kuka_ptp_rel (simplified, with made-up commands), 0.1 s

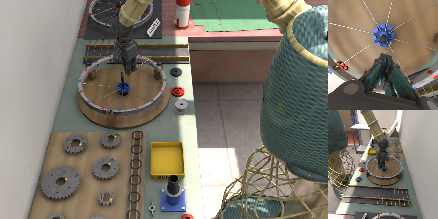R joints 133 -2 -3 102 -2 -34 129, 740 -248 107, -5 -7 -100, 79 -61 0, 1. Torso joints 788. Base. Camera 374 949 1130, 12 -69 -72, -98 -18 0

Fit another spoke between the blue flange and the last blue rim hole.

PTP_REL {A1 -0.89, A2 -0.24, A3 0.01, A4 -0.15, A5 0.24, A6 0.73, A7 0.03}
GRIP(0.0)
